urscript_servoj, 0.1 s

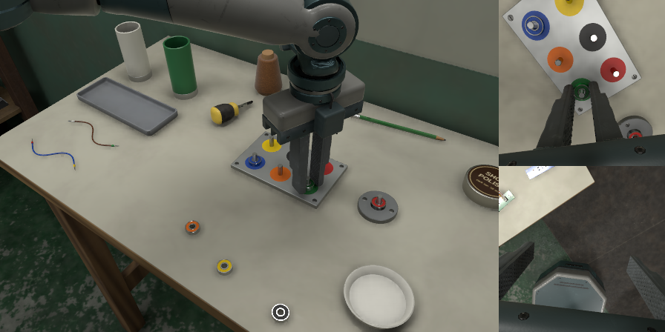R joints 97 7 -82 62 -88 101 -123, 711 4 1017, 0 0 -100, 0 -100 0, 128. L joints 100 62 -119 74 100 -72 114, 620 592 823, 0 0 -100, 97 26 0, 21. Torso joints 644. Camera 453 177 1293, 13 70 -70, 97 -23 -5
servoj([1.6873, 0.1138, -1.4283, 1.0886, -1.5414, 1.7607, -2.1549]) # right
rq_move(0) # right
servoj([1.7513, 1.0891, -2.0807, 1.2925, 1.7495, -1.2609, 1.9889]) # left
rq_move(214) # left
set_torso([0.644])

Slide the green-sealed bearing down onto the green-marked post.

servoj([1.7440, 1.0868, -2.0784, 1.2858, 1.7543, -1.2566, 1.9835]) # left
rq_move(255) # left
